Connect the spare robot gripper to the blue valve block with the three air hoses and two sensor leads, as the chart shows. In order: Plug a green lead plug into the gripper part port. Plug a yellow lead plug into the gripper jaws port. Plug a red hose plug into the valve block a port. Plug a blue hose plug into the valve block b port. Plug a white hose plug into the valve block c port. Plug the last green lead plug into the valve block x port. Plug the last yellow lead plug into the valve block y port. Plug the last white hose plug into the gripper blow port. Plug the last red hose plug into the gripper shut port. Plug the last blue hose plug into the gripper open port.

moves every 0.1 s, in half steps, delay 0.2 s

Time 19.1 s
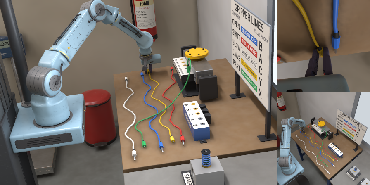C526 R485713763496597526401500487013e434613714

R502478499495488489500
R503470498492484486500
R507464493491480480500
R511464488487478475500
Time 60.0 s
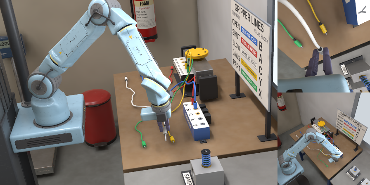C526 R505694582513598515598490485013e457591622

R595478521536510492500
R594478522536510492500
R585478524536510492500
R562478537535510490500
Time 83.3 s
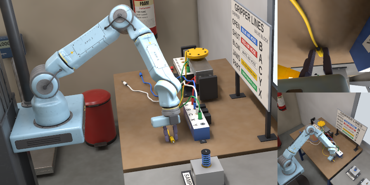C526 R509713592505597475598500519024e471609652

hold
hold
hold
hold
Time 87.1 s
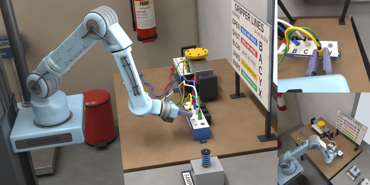C526 R528691598592536517523489403013e456598601

R508502501512512489500
R506502501508506494500
R503500500505502497500
hold
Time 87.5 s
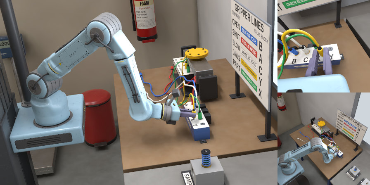C526 R530691598596526511512498401013e457601598

R500500500
hold
hold
hold
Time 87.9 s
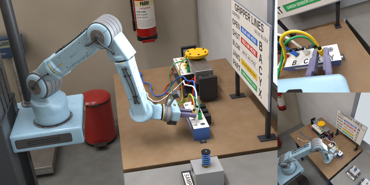C526 R531691598596525510511500401013e457602598

hold
hold
hold
hold
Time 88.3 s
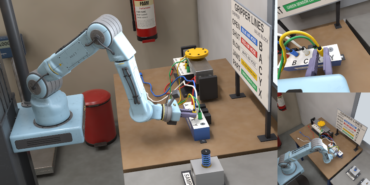C526 R531691598596525510511500401013e457602598

R505500494
R512502486
R520504479
R526506475
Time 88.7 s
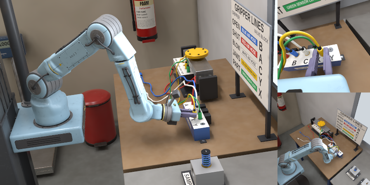C526 R531691598596525510511500401013e457602598

R525508480
R518510490
R510512498
R504516499
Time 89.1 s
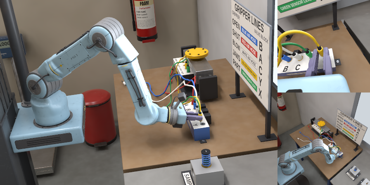C526 R537693593596525510511500401013e459606596

R500520500
R502526499
R502526499
R502522499500502503500
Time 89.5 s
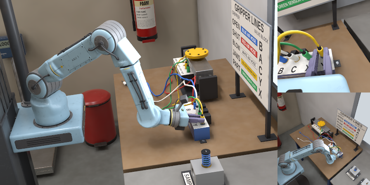C526 R538695593597524511511500401013e461608595

R502514499
R502508499
R502504499
R502502499
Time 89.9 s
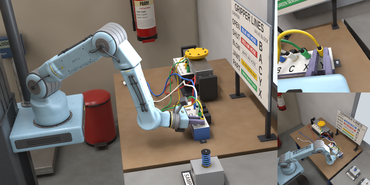C526 R538696593597523510511500401013e461609595

R502500499
hold
hold
R502500499500500500511
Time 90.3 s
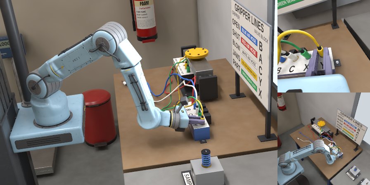C526 R538696593596525510511500401013e461608596

hold
hold
hold
R496500501
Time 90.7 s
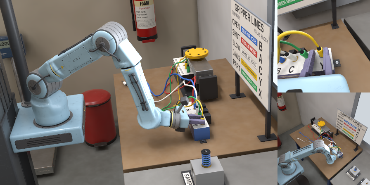C526 R538696593596525510511500401024e461608596

R491500497
R477494494501500502500
R457488494501502504500e475476488
R436482496501502509500
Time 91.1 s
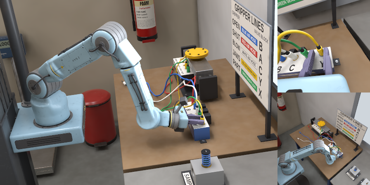C526 R535696592596525510511500401024e460607595

R418476501502502513500
R409468510502504520500
R410466524505506528500
R419468542506506533500
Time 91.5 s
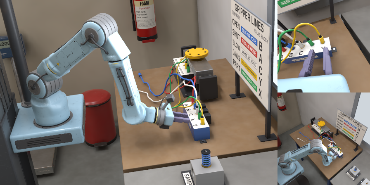C526 R521692592594532509508502400024e454600595

R428470558504508534500
R437472573503508532500
R445476585503510532500e445434585
R448476593504512534500e440440588
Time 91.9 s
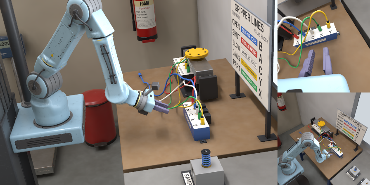C526 R503685602585553505502506400024e442582607

R449476594504512534500e437448588
R452478589502512530500e437456581
R458482580501512526500e442468567
R463484572503512525500e450476557
